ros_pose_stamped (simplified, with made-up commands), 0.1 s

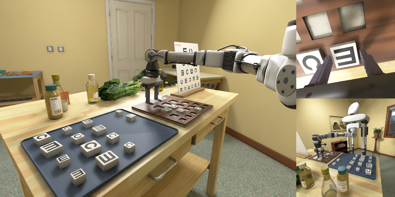R 808 -199 39, 0 0 -100, -1 100 0, 59. Base. Camera 284 430 288, 63 -72 -29, -75 -66 1
pose: {position: {x: 0.8079, y: -0.1987, z: 0.0393}, orientation: {x: -0.006, y: 1.000, z: -0.001, w: 0.001}}
gripper: {position: 0.0589}
base: {forward: 0.0000, left: 0.0000, turn_left: 0.000}

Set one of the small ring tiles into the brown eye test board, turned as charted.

pose: {position: {x: 0.8051, y: -0.1909, z: 0.0583}, orientation: {x: -0.006, y: 1.000, z: -0.001, w: 0.001}}
gripper: {position: 0.0449}
